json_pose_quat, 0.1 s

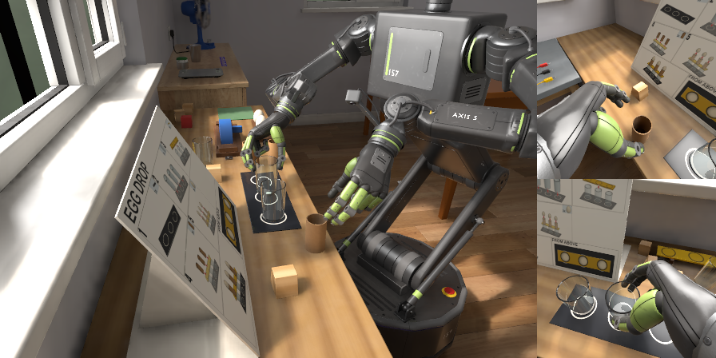R 527 -51 89, 26 48 -84, 89 -46 1, 50, tips 15 13 124, 24 79 125, 6 78 125, -10 43 56, -22 42 50. L 534 200 107, 42 -38 -83, -67 -74 -1, 73, tips 15 -3 124, 24 -91 126, 6 -91 126, -10 -41 66, -21 -39 59. Base. Camera 971 640 482, -48 -74 -46, -84 55 -1
{"right": {"position": [0.527, -0.051, 0.089], "rotation": [0.145, -0.818, -0.499, -0.247], "gripper": 0.050, "thumb": [0.015, 0.013, 0.124], "index": [0.024, 0.079, 0.125], "middle": [0.006, 0.078, 0.125], "ring": [-0.010, 0.043, 0.056], "little": [-0.022, 0.042, 0.050]}, "left": {"position": [0.534, 0.200, 0.107], "rotation": [0.104, 0.891, -0.346, 0.275], "gripper": 0.073, "thumb": [0.015, -0.003, 0.124], "index": [0.024, -0.091, 0.126], "middle": [0.006, -0.091, 0.126], "ring": [-0.010, -0.041, 0.066], "little": [-0.021, -0.039, 0.059]}, "base": [0.000, 0.000, 0.000]}

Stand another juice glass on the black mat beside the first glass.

{"right": {"position": [0.527, -0.050, 0.085], "gripper": 0.036, "thumb": [0.016, 0.025, 0.123], "index": [0.024, 0.073, 0.125], "middle": [0.006, 0.072, 0.124], "little": [-0.022, 0.042, 0.051]}, "left": {"thumb": [0.015, -0.002, 0.124], "index": [0.024, -0.092, 0.126], "middle": [0.006, -0.092, 0.126], "little": [-0.021, -0.039, 0.060]}}
